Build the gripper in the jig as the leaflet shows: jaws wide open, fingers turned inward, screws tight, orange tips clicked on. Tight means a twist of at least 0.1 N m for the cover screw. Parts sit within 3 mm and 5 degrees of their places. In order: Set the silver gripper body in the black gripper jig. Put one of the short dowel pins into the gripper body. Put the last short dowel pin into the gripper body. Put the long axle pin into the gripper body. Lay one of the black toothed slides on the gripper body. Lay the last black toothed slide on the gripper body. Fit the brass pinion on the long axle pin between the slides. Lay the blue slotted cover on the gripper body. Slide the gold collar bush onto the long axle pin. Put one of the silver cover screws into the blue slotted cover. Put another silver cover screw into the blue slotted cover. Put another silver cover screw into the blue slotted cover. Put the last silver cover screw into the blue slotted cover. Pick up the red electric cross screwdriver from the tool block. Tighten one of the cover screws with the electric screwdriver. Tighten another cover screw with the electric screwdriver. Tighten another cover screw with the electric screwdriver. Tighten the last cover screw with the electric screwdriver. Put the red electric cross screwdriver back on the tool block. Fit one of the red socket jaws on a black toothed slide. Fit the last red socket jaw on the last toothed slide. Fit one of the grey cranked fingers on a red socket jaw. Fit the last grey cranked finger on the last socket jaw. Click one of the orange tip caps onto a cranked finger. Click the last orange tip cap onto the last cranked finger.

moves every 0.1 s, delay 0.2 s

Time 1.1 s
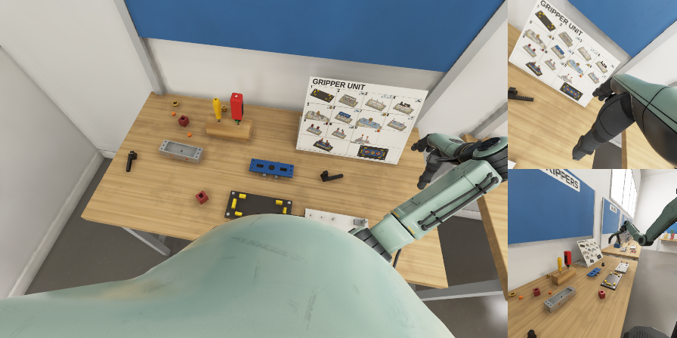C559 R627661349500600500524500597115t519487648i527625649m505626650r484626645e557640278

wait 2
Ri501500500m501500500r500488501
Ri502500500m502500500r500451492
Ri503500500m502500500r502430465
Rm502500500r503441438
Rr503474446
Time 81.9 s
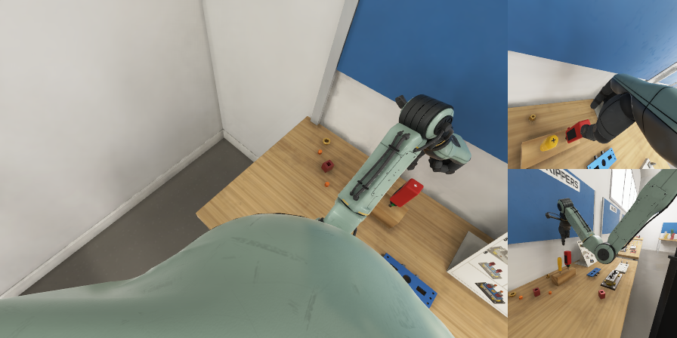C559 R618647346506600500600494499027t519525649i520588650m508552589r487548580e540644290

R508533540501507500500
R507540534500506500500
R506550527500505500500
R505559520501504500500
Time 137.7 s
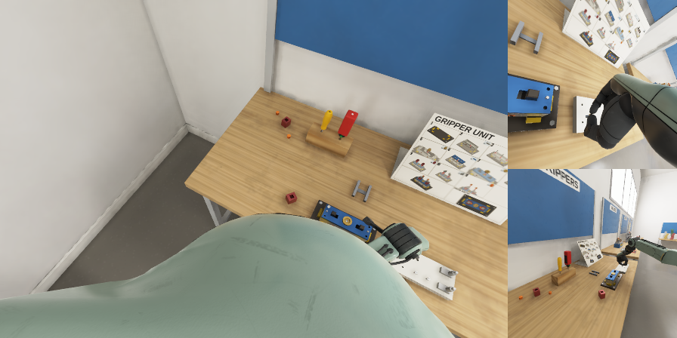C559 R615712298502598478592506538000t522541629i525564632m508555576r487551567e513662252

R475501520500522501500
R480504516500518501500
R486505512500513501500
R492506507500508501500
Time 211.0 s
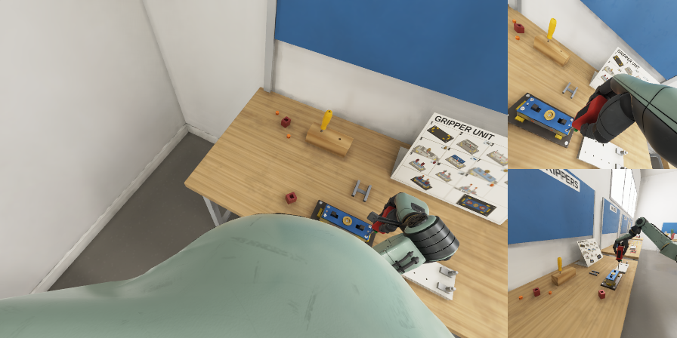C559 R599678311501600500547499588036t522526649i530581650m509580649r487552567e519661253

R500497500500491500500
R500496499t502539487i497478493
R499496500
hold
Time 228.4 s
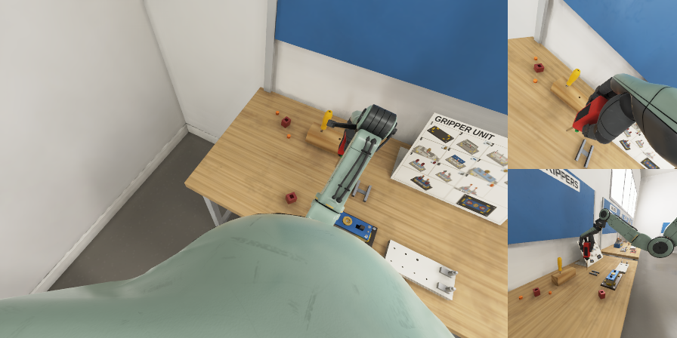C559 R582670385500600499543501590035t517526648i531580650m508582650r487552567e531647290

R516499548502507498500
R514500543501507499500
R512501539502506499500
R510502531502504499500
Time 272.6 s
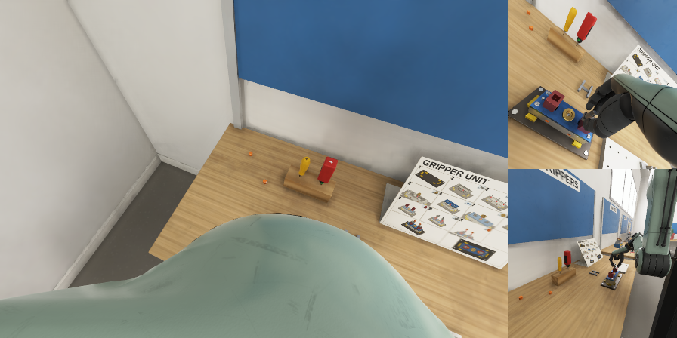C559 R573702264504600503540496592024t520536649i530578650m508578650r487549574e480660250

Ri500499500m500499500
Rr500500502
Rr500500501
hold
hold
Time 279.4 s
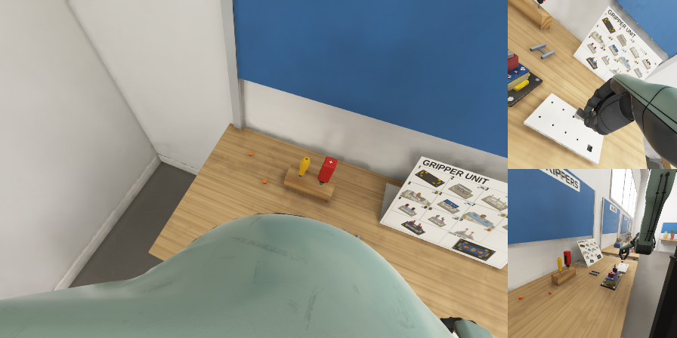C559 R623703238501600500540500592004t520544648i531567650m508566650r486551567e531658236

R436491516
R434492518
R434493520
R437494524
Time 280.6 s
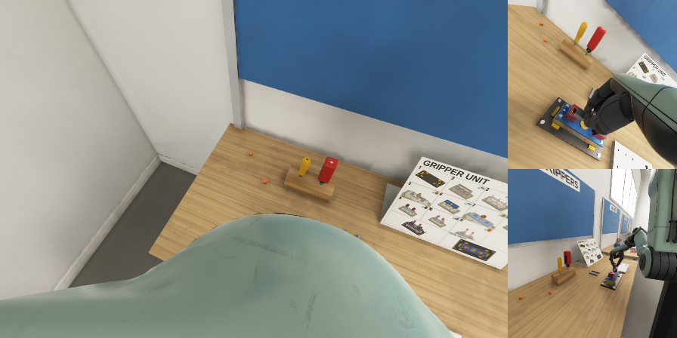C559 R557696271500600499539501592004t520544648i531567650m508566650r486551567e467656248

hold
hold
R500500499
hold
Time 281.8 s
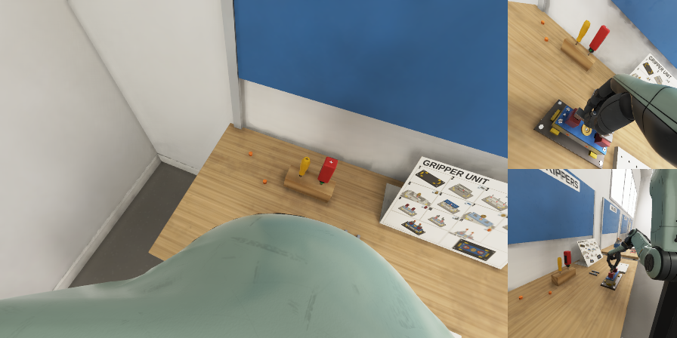C559 R558698272502600497538502593004t520544648i531567650m508566650r486551567e465656246

R500506500
R499506500
R499505500
R499504500
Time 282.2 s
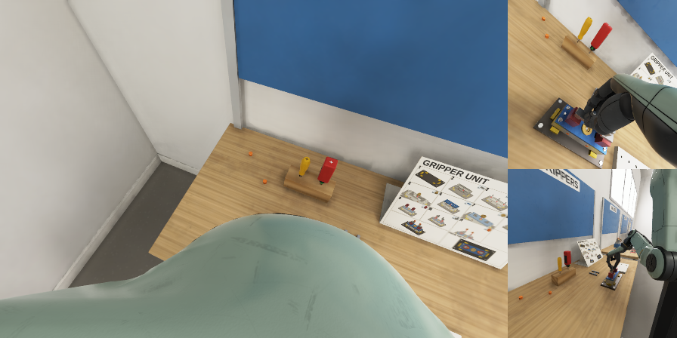C559 R558701272502600496538503593004t520544648i531567650m508566650r486551567e465655246

R500503500
R500501500
hold
hold
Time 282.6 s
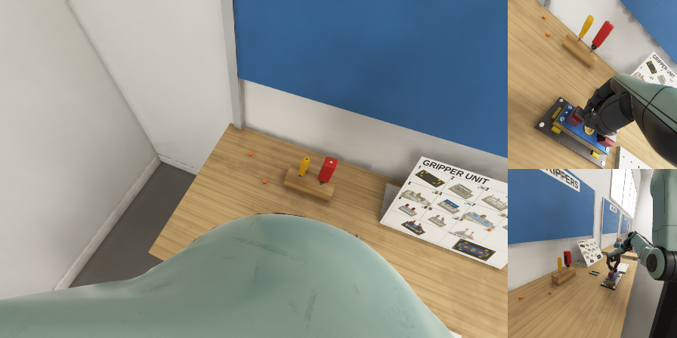C559 R558702272502600496538502593004t520544648i531567650m508566650r486551567e464655246

Rt500507498i499496499m500497499
Rt500501500i500499500m500499500
Rt500499500i500501500m500501500
hold
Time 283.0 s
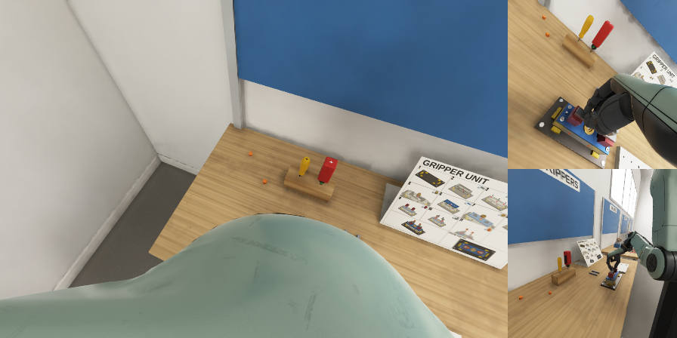C559 R557702272502600496538502593005t520543649i531568650m508566651r486551567e464655246

Rt500500499i500501500m500502500
Rt500499500i500501500m500502500
Rt500495500i500505500m500506500r500500501
Rt500491500i500509499m500511499r500498506
Rt500494500i499507499r500497508
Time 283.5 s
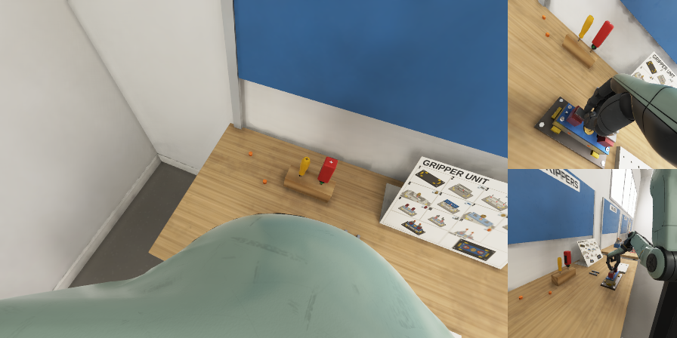C559 R557702272502600496538503593009t520541649i531570650m508568650r486551567e464655246

Rt500498500i500503500m500504500r500497508
Rt500501500r500499506
Rr500500504
R500498500
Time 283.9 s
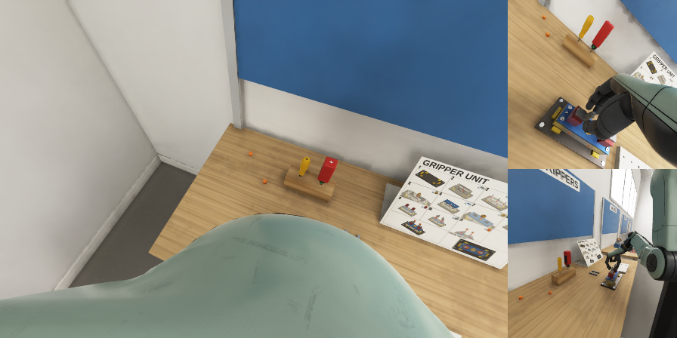C559 R557702272502600496538503593024t519534649i531577650m508578650r487548576e464655246

R500495500
R500492500r500500501
R500491500
R500489500
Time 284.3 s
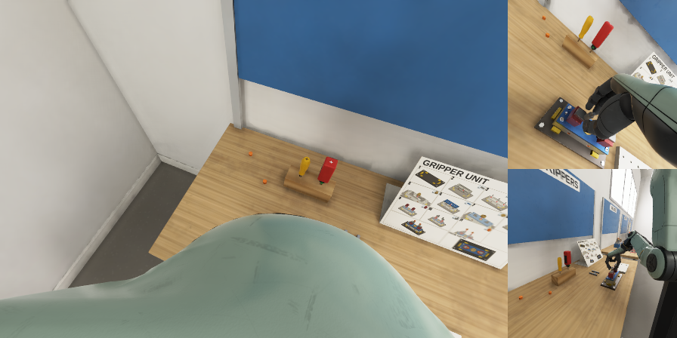C559 R557701272502600496538502593023t519535649i531577650m508577650r486548579e464655246

R500484500
R500480509500498500500
R499478524500495500500
R497480534500493500500
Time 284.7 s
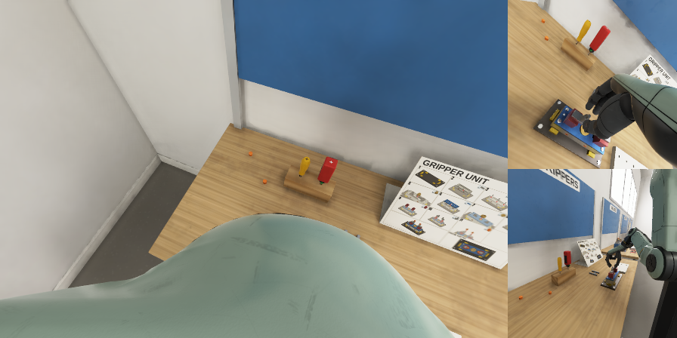C559 R557695273502600496537502593023t519535649i531577650m508577650r486548580e466656245

R495486537500493500500
R495491537501493501500
R494493538501492501500
R492494540501491500500
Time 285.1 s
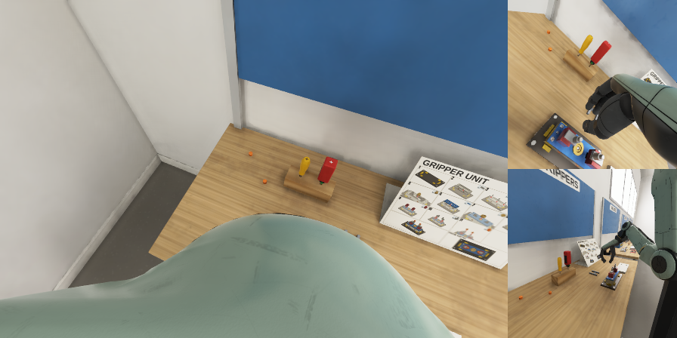C559 R556687288503600496528503596023t519535649i531577650m508577650r486548580e474658236

R489495542501490500500
R487496543501489500500
R482497545502488500500
R478498547502487501500
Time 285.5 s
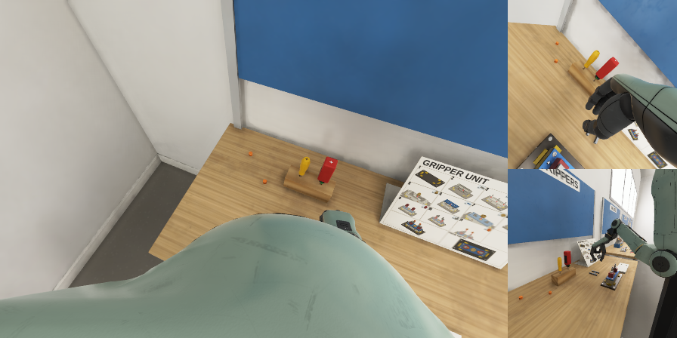C559 R551684308504600495512504599023t519535649i531577650m508577650r486548580e486661234

R472500546501485501500
R465502545501483501500
R462505538501484501500
R463509529501485501500
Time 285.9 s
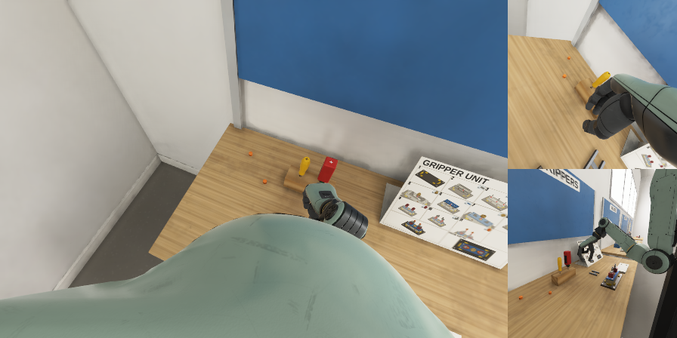C559 R541684326504600496492504600023t519535649i531577650m508577650r486548580e497662239

R470512519502489501500
R480513510502493501500
R489509504
R497504501501499501500
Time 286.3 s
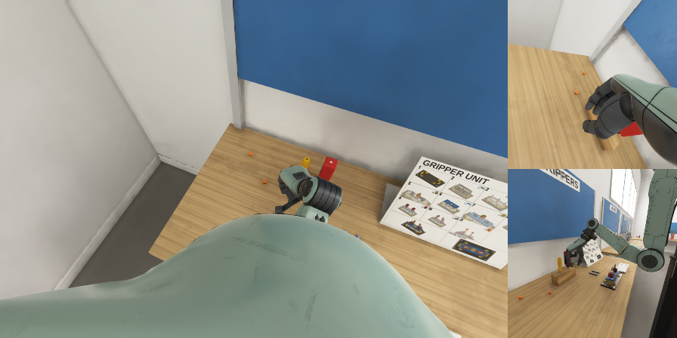C559 R526688337505600498473504596023t519535649i531577650m508577650r486548580e500662240

hold
hold
hold
Rt500498501i499504501m500498499
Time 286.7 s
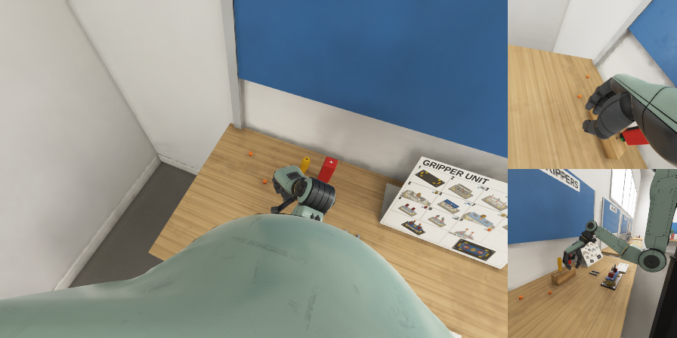C559 R525690338504600499471502596023t519535649i531577650m508577650r486548580e499662240

Rt500486502i498518503m499486489
Rt500469502i496532502m499478469
Rt500463500i493537499m500478455
Rt500466497i494529496m501492458
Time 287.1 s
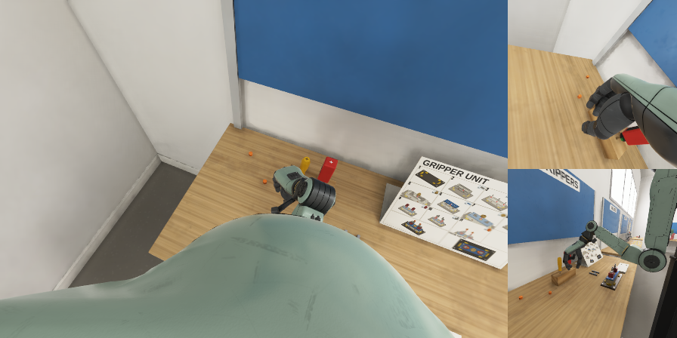C559 R525690338504600499472502596039t519521651i529595653m506562636r486548580e499662240

Ri493516495m501497476
Rm500499490
Ri497503499m500500494
Ri499500500
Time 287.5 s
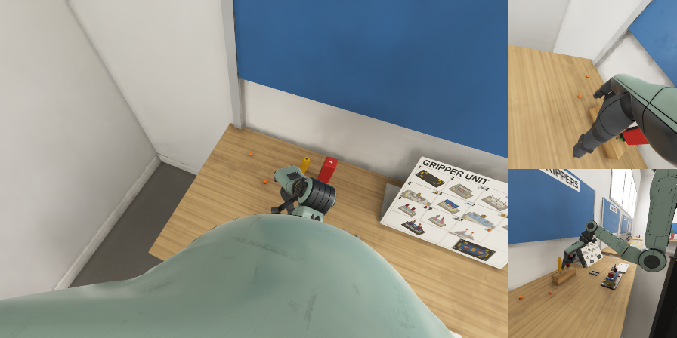C559 R525690338504600499472502596080t519488648i520621650m508551593r486548580e499662240

R498503504t500504501i499496500
R496506510500501499500t500507501i500491501
R494509517t500510501i500490500
R492511521499502499500t500510500i500490500
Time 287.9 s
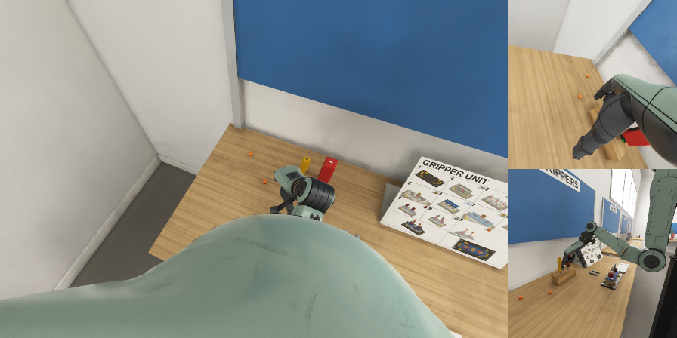C559 R524691340504600498472503596074t519491648i519617650m508553590r486548580e500662240

R490514526499502498500t500510500i500490500
R489517529500502498500t500510500i500490497
R489519531500503499500t500510499i500490491
R488521532500503499500t500510494i501490486
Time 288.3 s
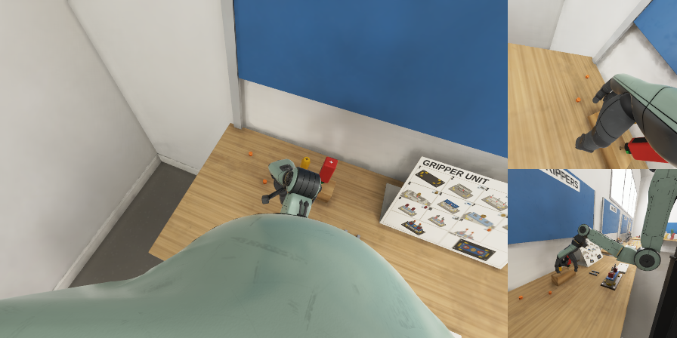C559 R520698351507600496475505597055t519504649i520603649m508553590r486548580e503663246

R488523531501502498500t501511487i502491484
R489524529501502498500t502510484i502491490
R491523525500502499500t502507486i501496495
R492521521500502499500t501506492i501497499
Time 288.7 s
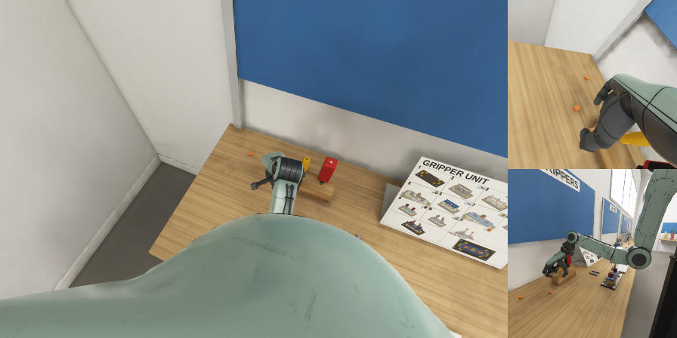C559 R515708364509599495479507598033t521519637i522589631m508553590r486548580e504662256

R494519516t500504497i500496500
R496516511501501500500t500503499
R498513507501501500500
R499510503t500502500i500499500
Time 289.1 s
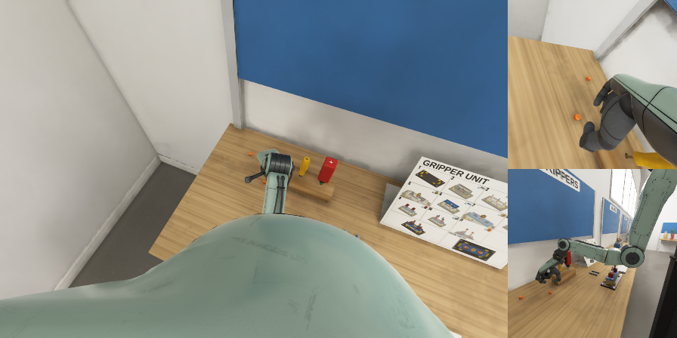C559 R512716372510599494481508598024t522525629i522584631m508553590r486548580e505661262

R499507502t500501500
R500505501t500503499i500497498m500500499r500500499
R500504500t500502500i500500499m501500500r500501500
R500502500i500501500m500500501r500500501
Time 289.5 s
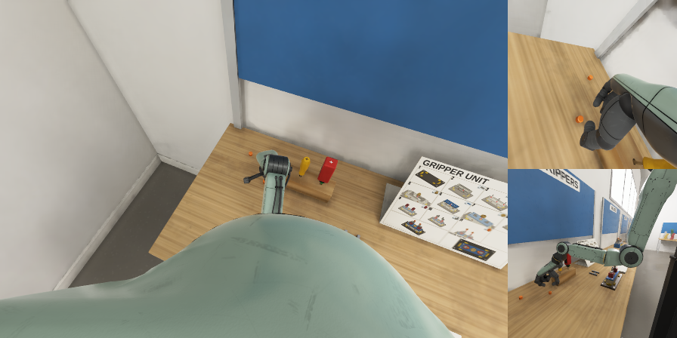C559 R512720373510599494482507598021t522528628i523582630m508553589r486548579e505661262

Rm500500501r500500501
Rt500501500
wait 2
R500506499t500502500i500498500
R500513499t500505500i500495500
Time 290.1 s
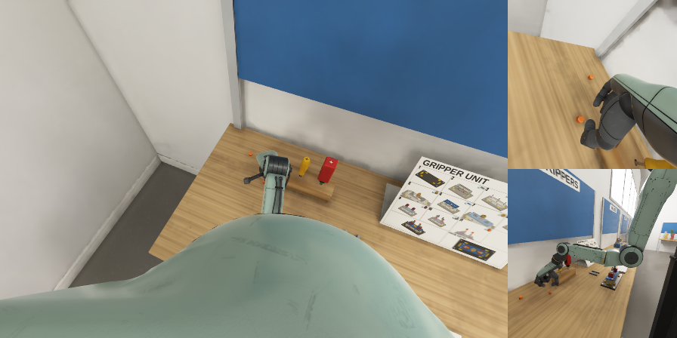C559 R512721373510599495482507598020t522529629i523584630m508552590r487548580e505661262

R500517500
R500518500i500495500
R500516500i500495500
R500512500t500501500i500495500
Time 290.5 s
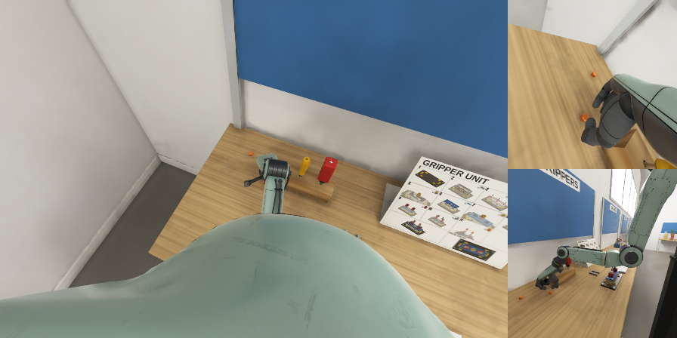C559 R512727373510599494482507598013t522534629i523579630m508552590r487548580e505661263

R500508500t500502500i500495500
R500505500t500503500i500495500
R500502500t500504500i500495500
Ri500495500
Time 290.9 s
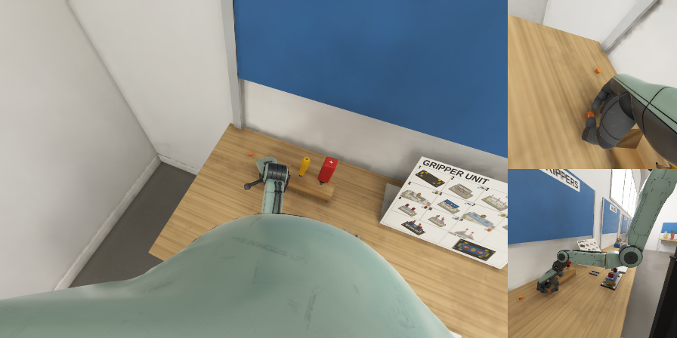C559 R512732373510599494482507598008t522536629i524573631m508552590r487548580e505661263

Rt500503500i501495500
Rt500503500i501495500
Rt500500499i500499499m500500499r500500499
Rt501503497i501497497m500500497r500500497
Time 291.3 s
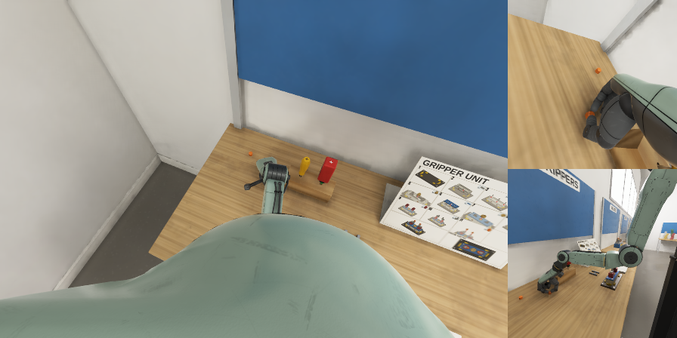C559 R512732373510599495482507598003t522539630i525568631m508552590r487548580e505661263

Rt501506496i501494496m500499496r500500496
Rt501507497m500500496r500500496
Rt501509497i501493497m500500496r500500496
Rm500500496r500500497
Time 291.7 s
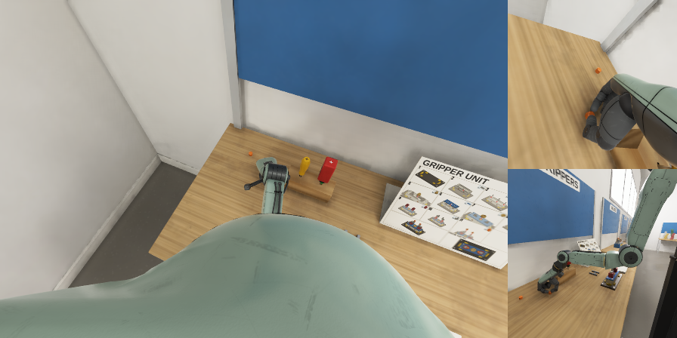C559 R512732373510599495482507598003t522538628i525568630m508552586r487548576e505661263

R500499500m500500496r500500497
R500495500i501492496m500500496r500501497
R500489499
R501477499m500500496r500501497
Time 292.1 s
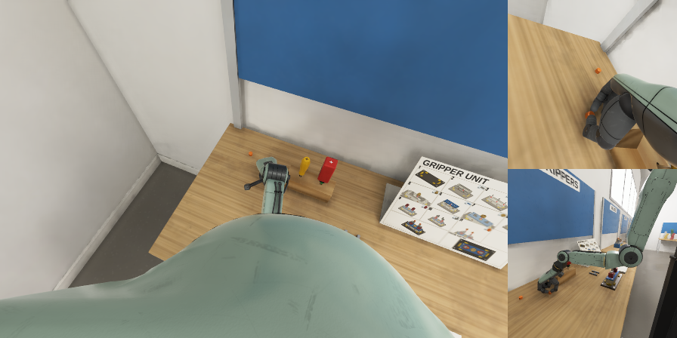C559 R512731373510599495482507598002t523539629i524568631m508552581r487549572e505661263

R503464498500501500500
R507450494t500508496m500501497r500501497
R512441489500501500500
R518440483499502500500
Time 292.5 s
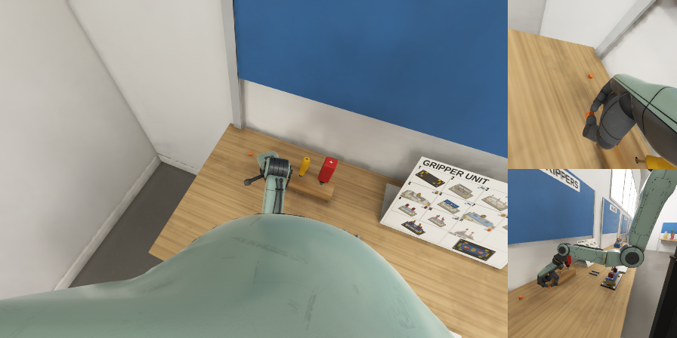C559 R513715372510599495482506598002t523539629i524568631m508553577r486550569e505661261

R524442476499503500500r500501499
R529448468499504500500
R533456460498505500500
R534464453498505500500
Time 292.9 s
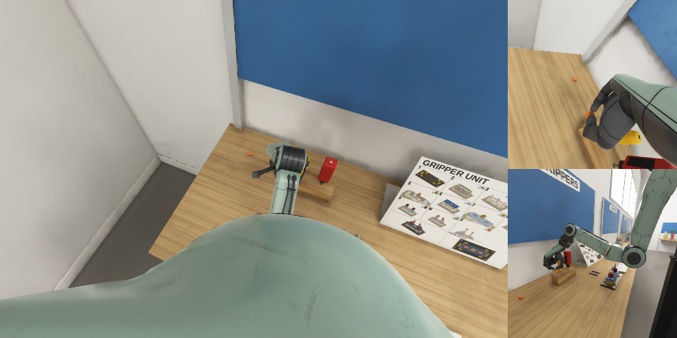C559 R523690361510599496487505599003t523539629i524568631m508553576r486551567e505662257

R534471448498504500500
R532480445498504500500
R529487443498505500500
R525493445498504500500
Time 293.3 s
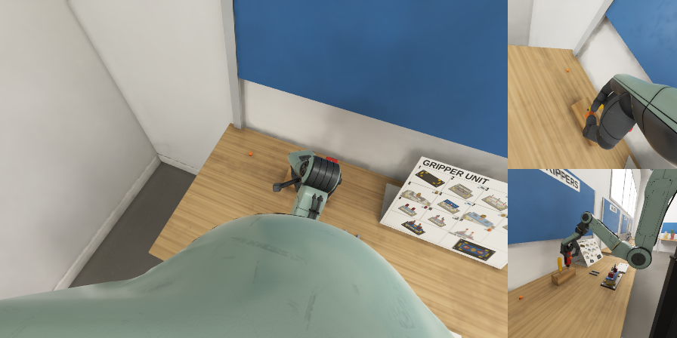C559 R538677339509599495493505600003t523539629i524568631m508553576r486551567e504662248

R521497449498504499500
R519500452498504499500
R516504454498503500500
R514506457498503500500
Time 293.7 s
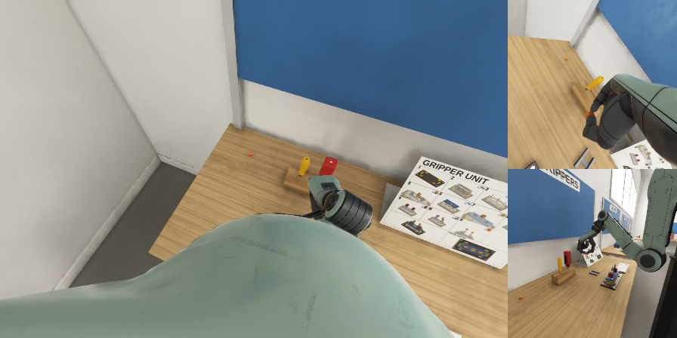C559 R547674316509599494500506600003t523539629i524568631m508553576r486551567e496662239

R513507458
R512510459499502499500
R511512461499503499500
R510513461498503500500
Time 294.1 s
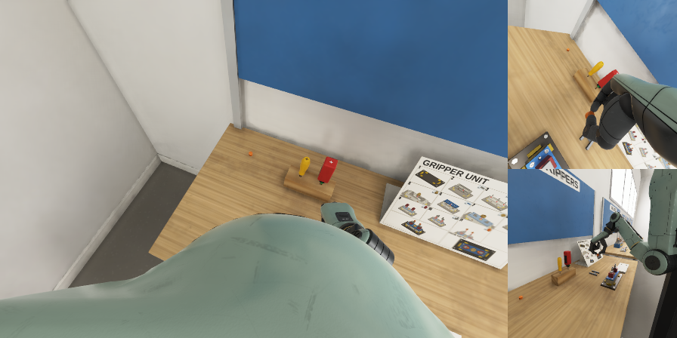C559 R554678295509599494504506600003t523539629i524568631m508553576r486551567e486661237

R509519461498502500500
R509525461499502500500
R508528466499502500500
R505529477
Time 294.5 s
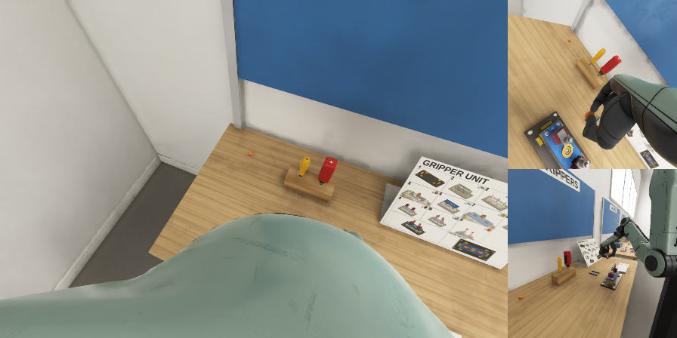C559 R557685280508599494506506600003t523539629i524568631m508553576r486551567e477659242

R502525488498501500500
R501518495
R500511498
hold
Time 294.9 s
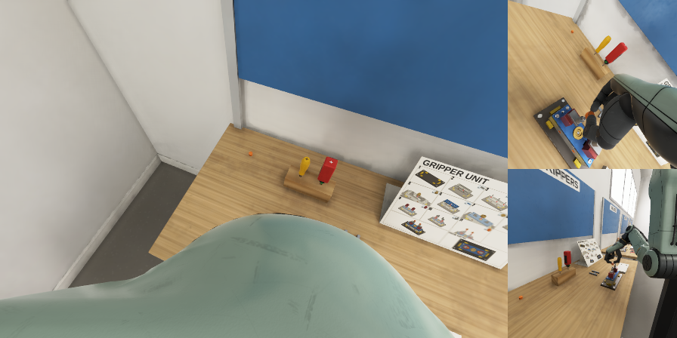C559 R559696274508599493508507599003t523539629i524568631m508553576r486551567e474659245

R500501500
hold
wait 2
R500501500500500503500
R500501499500500506500
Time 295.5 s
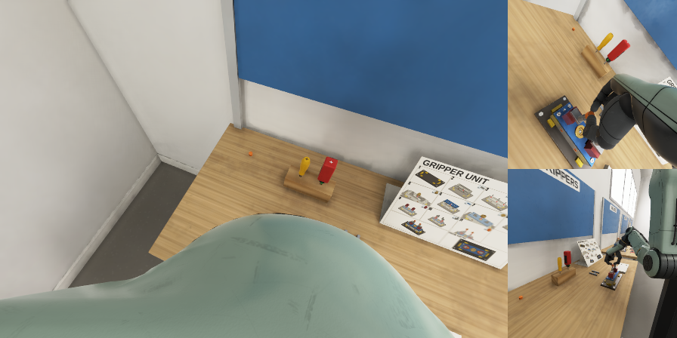C559 R559697274508599492508507599003t523539629i524568631m508553576r486551567e474659244

R501502499500500505500
R501503500
R500506500
R499507500
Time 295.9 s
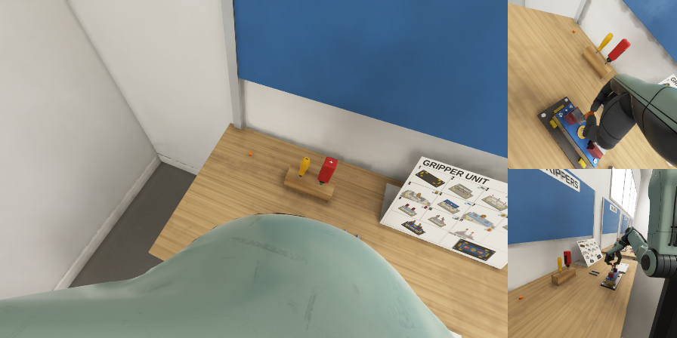C559 R558698273502600492507508599003t523539629i524568631m508553576r486551567e477659245

R499504500
hold
Rt499507497m500501500
hold
